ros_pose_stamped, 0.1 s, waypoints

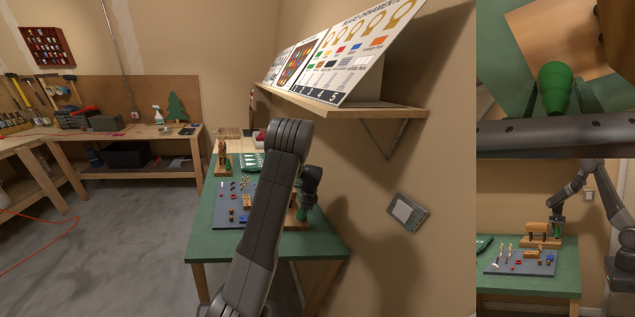R 482 -330 92, 1 0 -100, 96 -28 1, 50. Base. Camera -77 -3 693, 88 -2 -47, -2 -100 0
pose: {position: {x: 0.4821, y: -0.3296, z: 0.0915}, orientation: {x: 0.801, y: 0.598, z: 0.002, w: 0.003}}
gripper: {position: 0.0504}
base: {forward: 0.0000, left: 0.0000, turn_left: 0.000}

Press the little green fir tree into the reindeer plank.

pose: {position: {x: 0.4821, y: -0.3296, z: 0.0916}, orientation: {x: 0.802, y: 0.598, z: 0.002, w: 0.002}}
base: {forward: 0.0003, left: -0.0001, turn_left: 0.000}
